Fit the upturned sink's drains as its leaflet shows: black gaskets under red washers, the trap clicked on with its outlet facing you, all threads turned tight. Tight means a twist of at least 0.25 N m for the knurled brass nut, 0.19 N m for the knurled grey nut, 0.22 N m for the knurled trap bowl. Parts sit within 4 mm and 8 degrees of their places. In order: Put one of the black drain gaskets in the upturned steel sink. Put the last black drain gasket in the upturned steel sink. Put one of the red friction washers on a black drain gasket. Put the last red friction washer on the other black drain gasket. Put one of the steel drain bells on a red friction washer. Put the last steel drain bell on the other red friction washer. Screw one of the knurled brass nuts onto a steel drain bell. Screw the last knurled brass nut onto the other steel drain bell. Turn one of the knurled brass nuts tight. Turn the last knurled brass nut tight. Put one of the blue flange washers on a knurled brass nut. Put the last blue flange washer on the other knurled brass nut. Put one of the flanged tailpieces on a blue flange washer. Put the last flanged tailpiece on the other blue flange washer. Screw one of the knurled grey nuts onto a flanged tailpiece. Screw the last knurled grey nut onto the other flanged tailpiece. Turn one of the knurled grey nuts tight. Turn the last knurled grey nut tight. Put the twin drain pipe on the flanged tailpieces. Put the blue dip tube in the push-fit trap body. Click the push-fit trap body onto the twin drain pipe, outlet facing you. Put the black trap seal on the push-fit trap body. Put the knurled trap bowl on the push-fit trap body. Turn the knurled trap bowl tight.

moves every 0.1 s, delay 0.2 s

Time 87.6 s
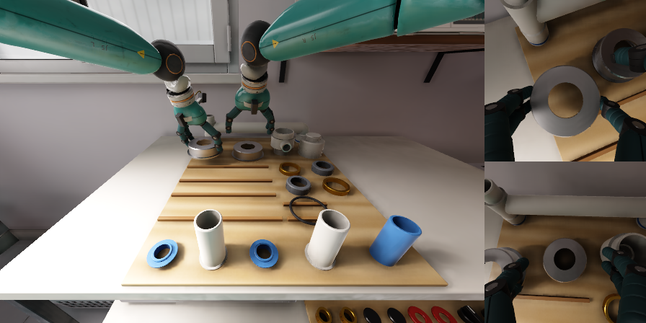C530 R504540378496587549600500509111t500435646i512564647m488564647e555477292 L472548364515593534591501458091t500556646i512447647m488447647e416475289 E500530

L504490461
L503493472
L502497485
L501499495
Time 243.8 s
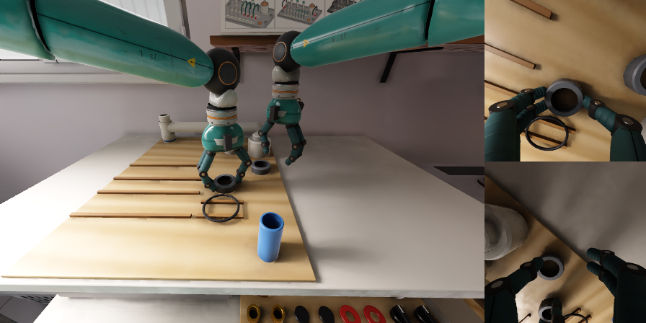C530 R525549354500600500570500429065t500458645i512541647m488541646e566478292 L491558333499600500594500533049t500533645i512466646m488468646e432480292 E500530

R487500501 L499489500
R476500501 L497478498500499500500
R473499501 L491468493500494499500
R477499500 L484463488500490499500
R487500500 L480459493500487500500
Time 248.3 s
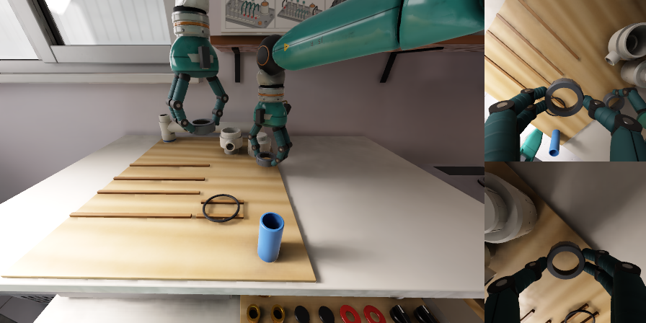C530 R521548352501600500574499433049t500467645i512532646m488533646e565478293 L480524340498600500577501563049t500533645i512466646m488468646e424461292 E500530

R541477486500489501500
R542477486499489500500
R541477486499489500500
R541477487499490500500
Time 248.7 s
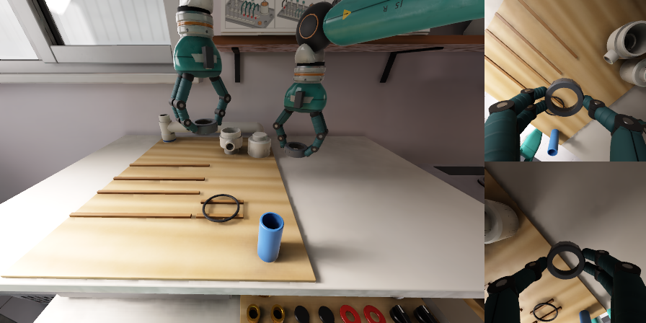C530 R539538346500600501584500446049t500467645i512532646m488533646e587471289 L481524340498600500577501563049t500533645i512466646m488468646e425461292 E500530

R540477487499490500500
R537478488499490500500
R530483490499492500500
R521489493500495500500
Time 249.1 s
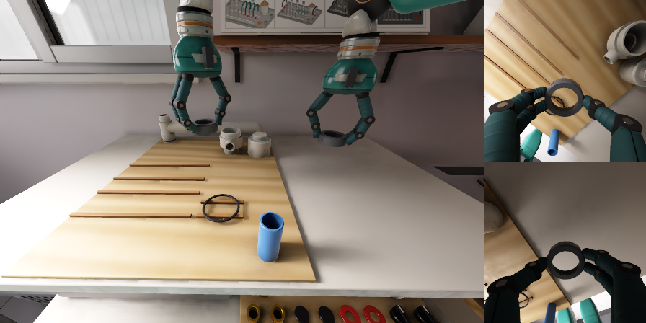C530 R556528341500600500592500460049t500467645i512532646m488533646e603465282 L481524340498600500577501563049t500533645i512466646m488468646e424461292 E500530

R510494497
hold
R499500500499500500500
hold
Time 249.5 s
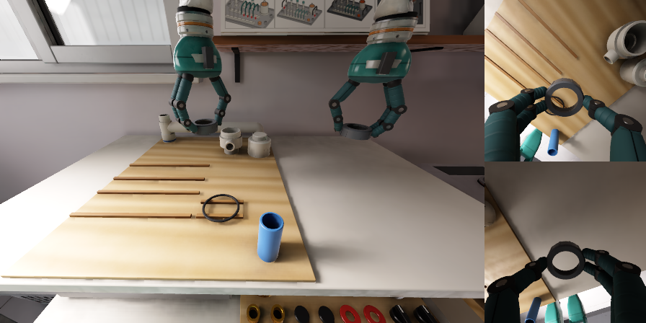C530 R562524339500600500593500464049t500467645i512532646m488533646e607463279 L481524340498600500577501564049t500533645i512466646m488468646e424461292 E500530

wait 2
B500499500
B500497500
L500500500 B500495500
B500493500
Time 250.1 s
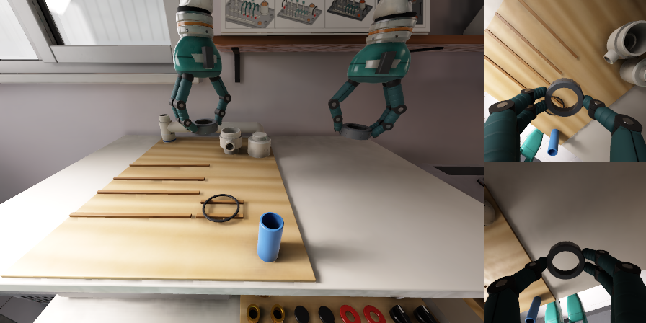C530 R562525339500600500593500464049t500467645i512532646m488533646e607463279 L481524340498600500577501563049t500533645i512466646m488468646e425461292 E500530

B500492500
B500490500
B500489500
B499487500
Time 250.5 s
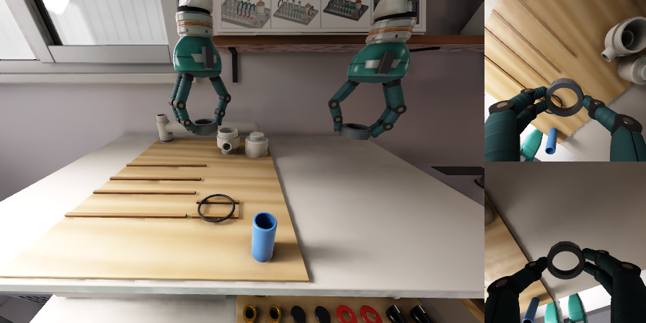C530 R562525339500600500593500464049t500467645i512532646m488533646e607463279 L481524340498600500577501563049t500533645i512466646m488468646e424461292 E500530

B499485500
R501500500 B500484500
B500483500
B500481500
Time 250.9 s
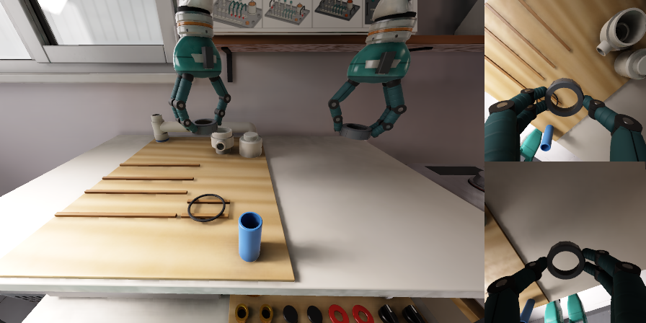C530 R562525339500600500593500464049t500467645i512532646m488533646e608463279 L481524340498600500577501563049t500533645i512466646m488468646e425461292 E500530

B500480500
B500478500
B499477500
B499475500
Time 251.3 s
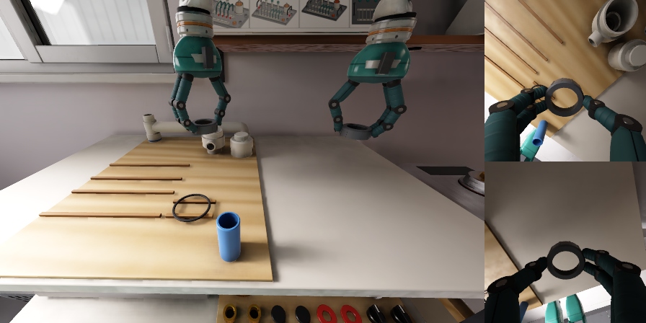C530 R562525339500600500593500464049t500467645i512532646m488533646e607463279 L481524340498600500577501563049t500533645i512466646m488468646e425461292 E500530

B499474500
B500473500
B500472500
B500471500
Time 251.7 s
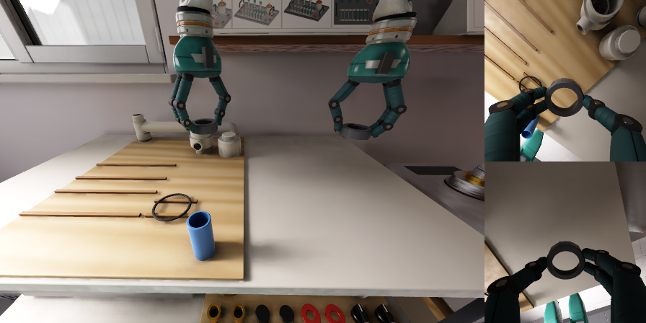C530 R562525339500600500593500464049t500467645i512532646m488533646e608463279 L481524340498600500577501563049t500533645i512466646m488468646e426461292 E500530

B499469500
B499468500
B499467500
B500467500
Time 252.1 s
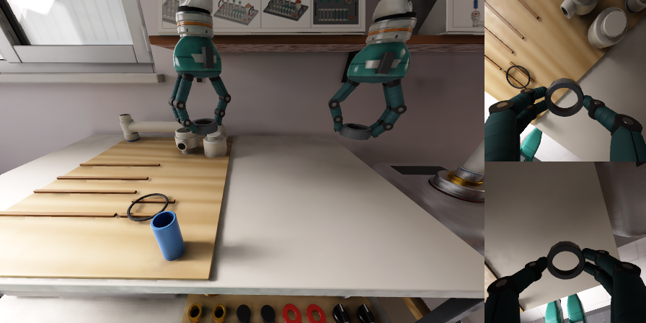C530 R562525339500600500593500464049t500467645i512532646m488533646e609463279 L481524340498600500577501563049t500533645i512466646m488468646e426461292 E500530

B500466500
B499465500
B499464500
B499463500
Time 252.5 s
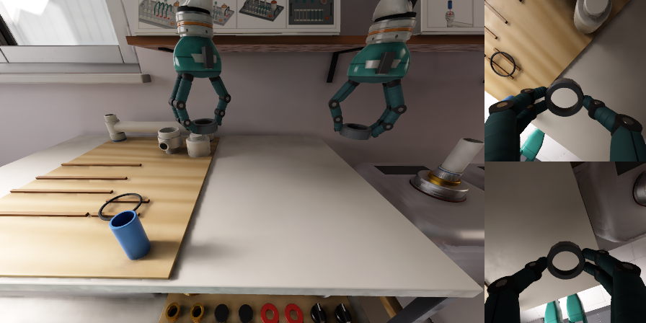C530 R562525339500600500593500464049t500467645i512532646m488533646e607463279 L481524340498600500577501563049t500533645i512466646m488468646e425461292 E500530

B499462500
B500462500
B500461500
B499461499
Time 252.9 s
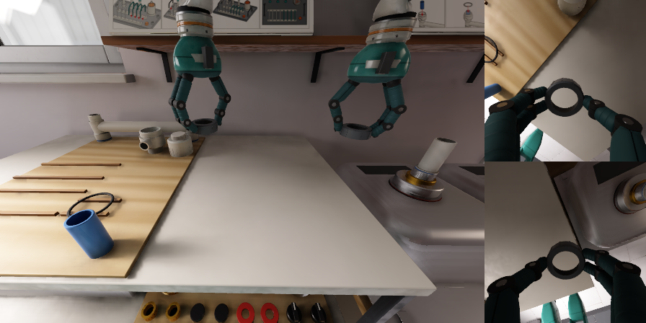C530 R562525339500600500593500464049t500467645i512532646m488533646e607463279 L481524340498600500577501563049t500533645i512466646m488468646e424461292 E500530

B499460499
B499460500
B499460501
B499460500
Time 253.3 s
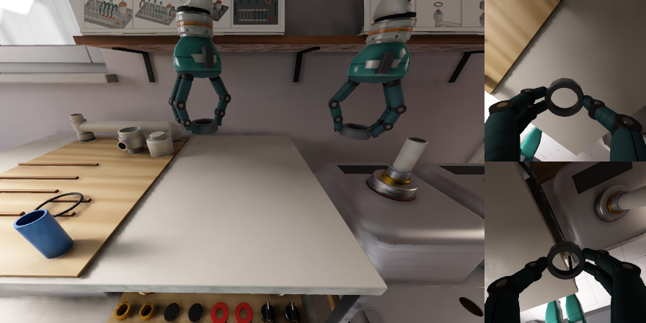C530 R562525339500600500593500464049t500467645i512532646m488533646e609463279 L481524340498600500577501563049t500533645i512466646m488468646e427461292 E500530

B500459500
B500459500
B499459500
Lt500484496m500514496 B499459500
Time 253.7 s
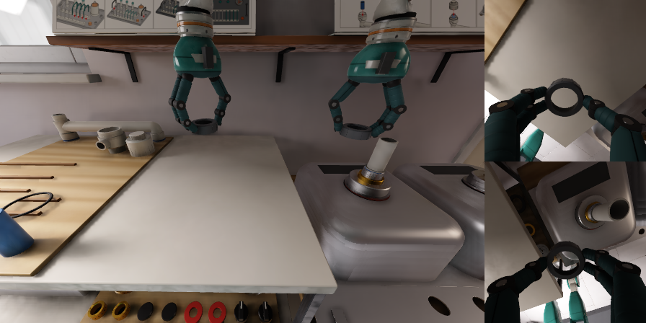C530 R562525339500600500593500464049t500467645i512532646m488533646e607463279 L481524340498600500577501563049t500533645i512466646m488468646e425461292 E500530

B499459500
B499460500
B499460500
B500460500
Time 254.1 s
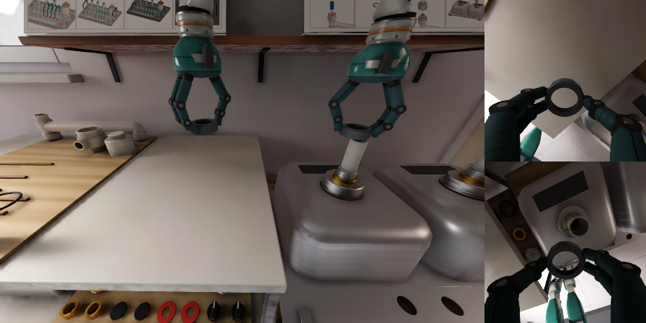C530 R562525339500600500593500464049t500467645i512532646m488533646e607463279 L481524340498600500577501563049t500533645i512466646m488468646e424461292 E500530

B500460500
B499461500
B499461500
B499462499
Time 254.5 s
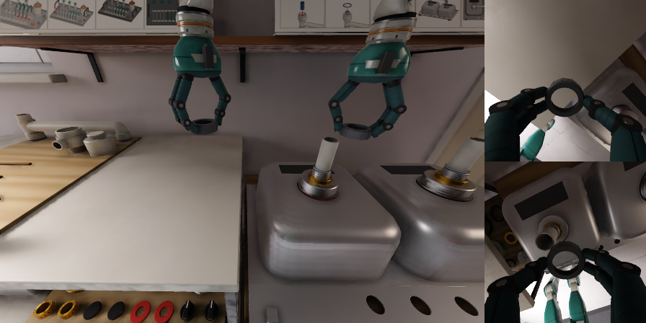C530 R562525339500600500593500464049t500467645i512532646m488533646e607463279 L481524340498600500577501563049t500533645i512466646m488468646e424461292 E500530

B499463499
B499463500
B500464501
B500465500
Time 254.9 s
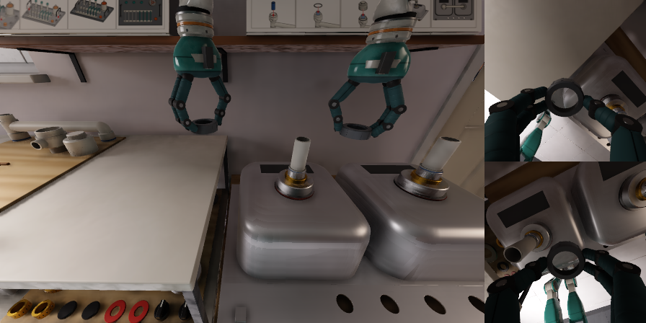C530 R562525339500600500593500464049t500467645i512532646m488533646e609463279 L481524340498600500577501563049t500533645i512466646m488468646e426461292 E500530

B499466500
B499467500
B500467500
B500468500
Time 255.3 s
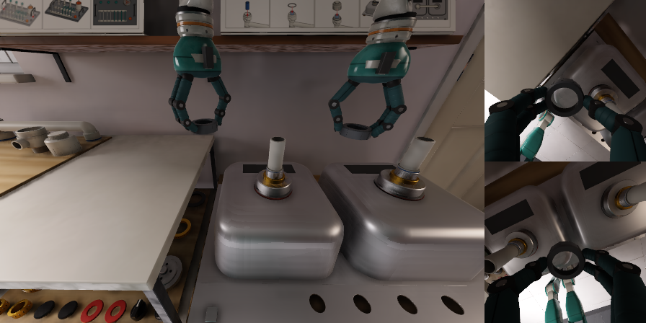C530 R562525339500600500593500464049t500467645i512532646m488533646e607463279 L481524340498600500577501563049t500533645i512466646m488468646e424461292 E500530

B499470500
B499471500
B500472500
B500473500
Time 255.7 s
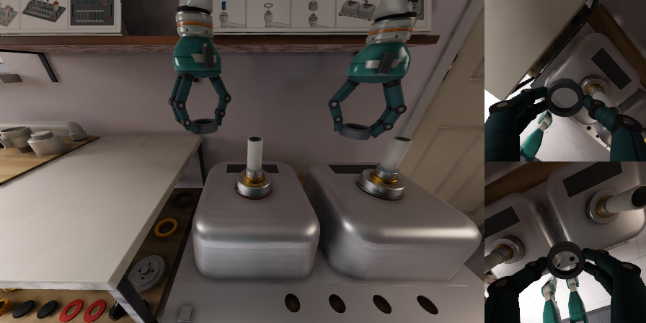C530 R562525339500600500593500464049t500467645i512532646m488533646e607463279 L481524340498600500577501563049t500533645i512466646m488468646e424461292 E500530

B499474500
B499476500
B500478500
B500479500
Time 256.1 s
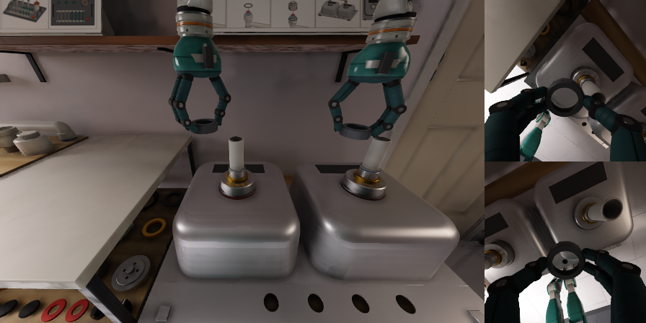C530 R562525339500600500593500464049t500467645i512532646m488533646e608463279 L481524340498600500577501563049t500533645i512466646m488468646e426461292 E500530

B500480500
B500481500
B499483500
B499484500
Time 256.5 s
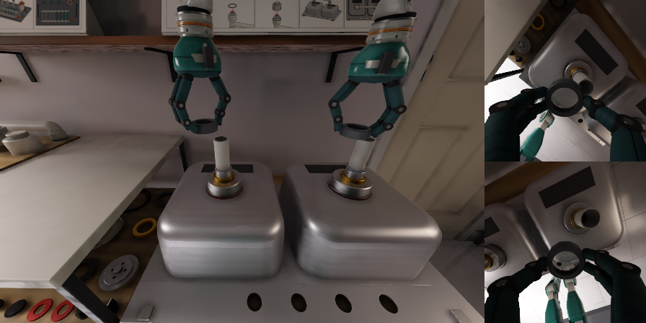C530 R562525339500600500593500464049t500467645i512532646m488533646e607463279 L481524340498600500577501563049t500533645i512466646m488468646e424461292 E500530

B500486500
B500487500
B500489500
B500491500
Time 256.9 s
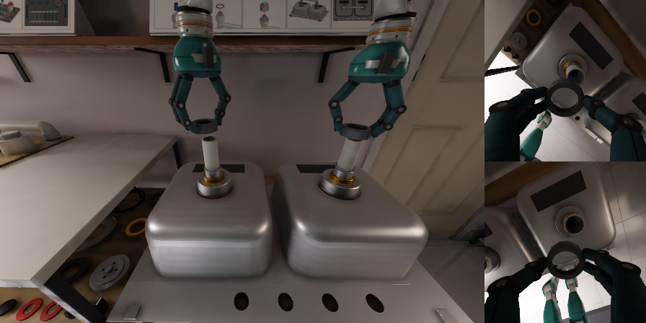C530 R562525339500600500593500464049t500467645i512532646m488533646e607463279 L481524340498600500577501563049t500533645i512466646m488468646e424461292 E500530

B500493500
B500494500
B500495500
hold
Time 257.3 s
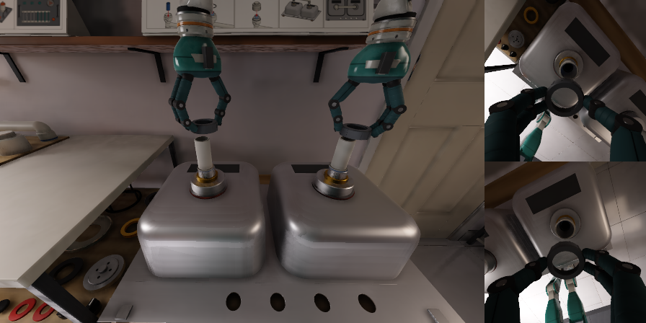C530 R562525339500600500593500464049t500467645i512532646m488533646e607463279 L481524340498600500577501563049t500533645i512466646m488468646e425461292 E500530

hold
hold
R503500511 L492503509
R507502522500500499500 L487506518501500501500
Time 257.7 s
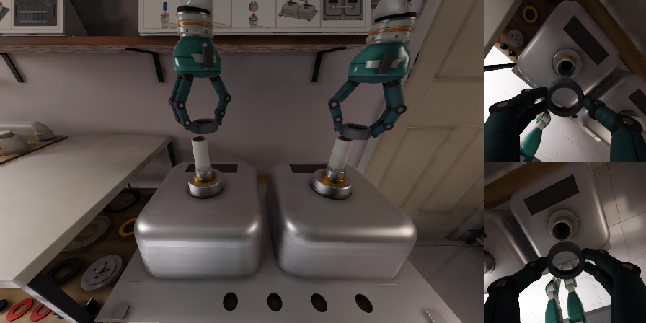C530 R562525339500600500593500464049t500467645i512532646m488533646e607463279 L481524340498600500577501563049t500533645i512466646m488468646e424461292 E500530

R508507524 L487512518
R506511520501500499500 L490517513
R504516511 L494520507
R502519504 L498520502
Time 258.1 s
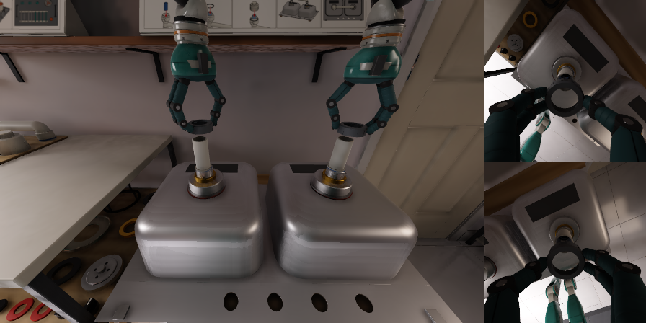C530 R565527347501600499593499464049t500467645i512532646m488533646e601465283 L476527346498600501577501564049t500533645i512466646m488468646e426464292 E500530

R500516501 L501516500
R500511500 L500511500
R500508500 L500508500
R500507500 L500507500
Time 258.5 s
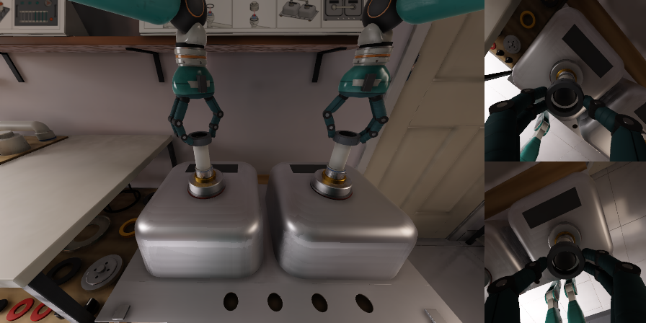C530 R565533349501600500593499464049t500467645i512532646m488533646e600469283 L475535347497600501577501563049t500533645i512466646m488468646e426468292 E500530

R500509500 L500509500
R500514499 L500514500
R500519499 L501519501
R500523499 L501524501
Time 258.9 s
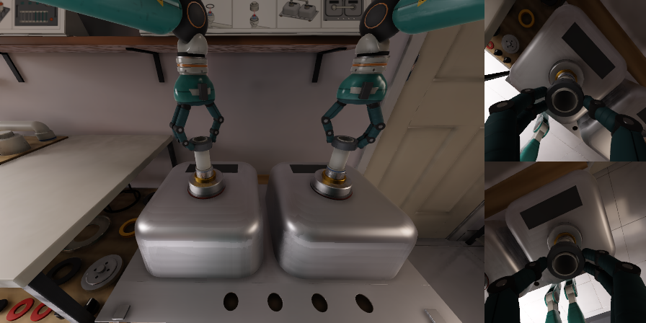C530 R565537349501600500593499464049t500467645i512532646m488533646e600470283 L475538347497600501577501564049t500533645i512466646m488468646e427469292 E500530

R501525499 L501526501
R501524500 L501523501
R500518500 L501517500
R500511500 L500511500501500500500
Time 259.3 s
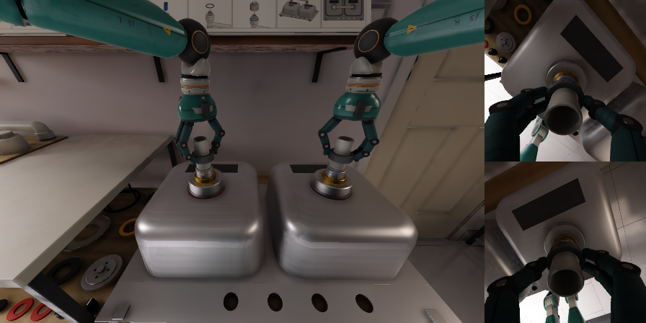C530 R566548349501600500593499464049t500467645i512532646m488533646e598476283 L476549348498600501577501564049t500533645i512466646m488468646e429476292 E500530

R500507499 L500508500
R500506499 L500507500
R500504500 L500504500
Lm500512498
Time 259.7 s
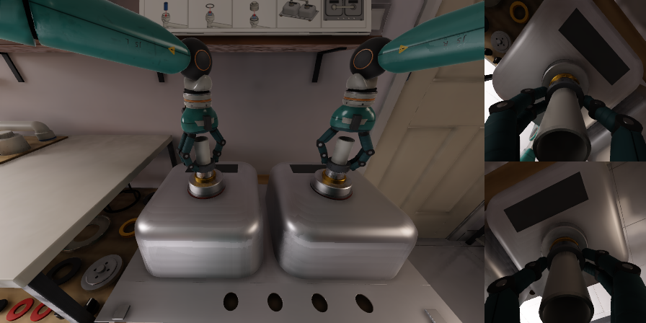C530 R566552349501600500593499464049t500467645i512532646m488533646e598478283 L476554348498600502577501563049t500533645i512466646m488468646e430478292 E500530

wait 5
R502500500
hold
hold
R502500501500522500500t500521494i500485497m500483496 L501501499498518499500t500479495i500518496m500515497
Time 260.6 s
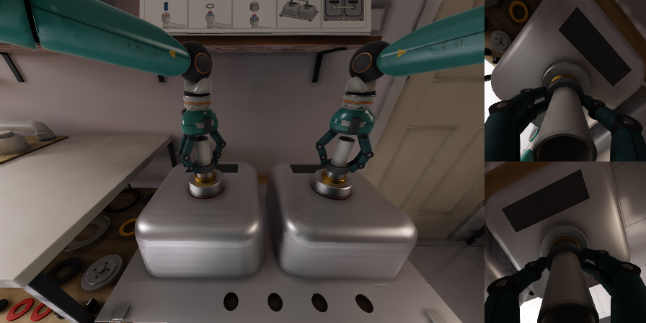C530 R566553349501600500593499464049t500466645i512532646m488533646e598479283 L476554348498600502577501564048t500533645i512466646m488469646e430478292 E500530

R502500501500544501500t500522494i500484497 L500501499497535498500t500478494i500519496m500516496
R502500500500552501500 L500501499498542499500
R502500500501553500500 L501501499499543500500
R502500500501554499500 L501501499500543500500
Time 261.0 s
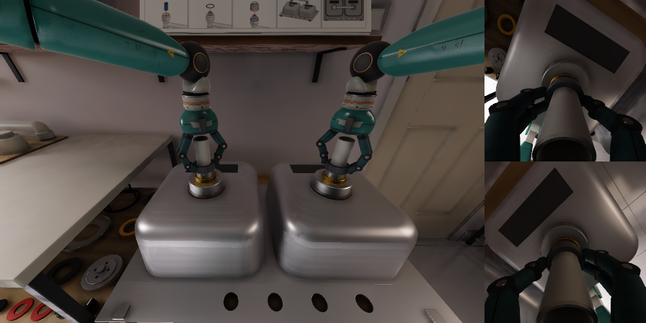C530 R566553349500600500564500423049t500466645i512532646m488533646e598479283 L475554348500600500596500528048t500533645i512466646m488469646e430478292 E500530

R502500500500554500500 L501501499500543500500
R502500501500553500500 L501501500499544500500
R501500500501553499500 L501501500499544500500
R501500500501554499500 L502501500500543500500
